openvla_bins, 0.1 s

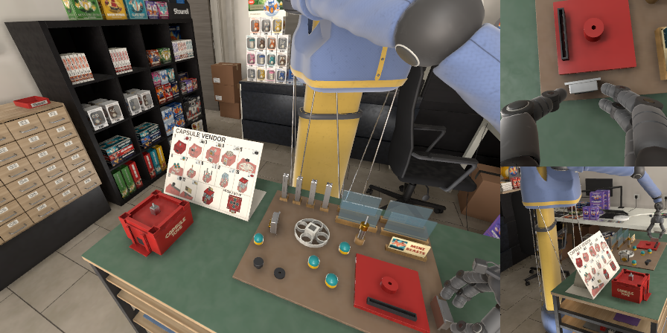R 490 344 537, -29 73 62, 53 -42 74, 58, tips 0 -41 176, 15 40 178, -15 40 178. Base. Camera 650, -2 -84 -55

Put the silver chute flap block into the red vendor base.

128 131 131 128 128 128 98 128 128 128 128 128 128 128 128 128 128 128 128
